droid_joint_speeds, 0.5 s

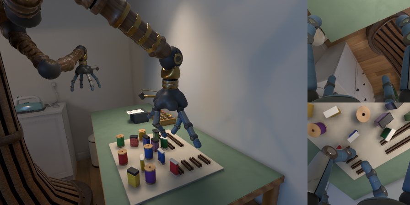R joints 98 93 -124 90 98 -56 -1, 395 -768 142, 2 8 -100, 98 -19 0, 24, tips 0 -22 179, 146 0 158, 0 22 178, -146 0 158. L joints -84 57 95 137 -63 -110 41, 447 139 252, 0 0 -100, 0 -100 0, 195, tips 0 110 179, 110 0 179, 0 -110 179, -110 0 179. Torso joints 457. Base. Camera -55 -1157 409, 67 70 -24, 71 -70 -5

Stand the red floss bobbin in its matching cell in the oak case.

[0.08, -0.11, -0.05, -0.30, 0.05, 0.02, -0.43, 0.87, 0.000, 0.000, 0.000, 0.000, 0.000, 0.000, 0.000, 0.000, 0.000, 0.000, 0.000, 0.000, 0.01, 0.00, -0.01, 0.00, -0.01, -0.01, -0.01, 0.00, 0.000, 0.000, 0.000, 0.000, 0.000, 0.000, 0.000, 0.000, 0.000, 0.000, 0.000, 0.000, -0.004, 0.000, 0.000, 0.000]
